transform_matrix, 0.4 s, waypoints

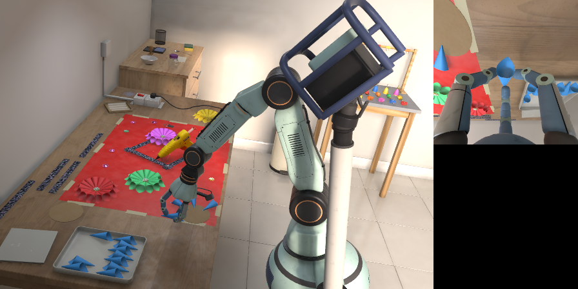R 385 -46 829, 22 1 -97, 48 87 12, 33, tips 0 -25 148, 18 11 145, -24 13 147. Base. Camera 218 1137 1722, 4 -89 -45, -99 -11 13
matrix: -0.850 0.478 0.223 0.385 0.491 0.871 0.007 -0.046 -0.191 0.115 -0.975 0.829; gripper: 0.033; thumb: 0.000 -0.025 0.148; index: 0.018 0.011 0.145; middle: -0.024 0.013 0.147
base: 0.000 0.000 0.000

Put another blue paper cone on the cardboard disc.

matrix: -0.847 0.486 0.215 0.267 0.498 0.867 0.001 -0.153 -0.185 0.108 -0.977 0.821; gripper: 0.030; thumb: 0.000 -0.023 0.147; index: 0.017 0.009 0.145; middle: -0.023 0.014 0.147
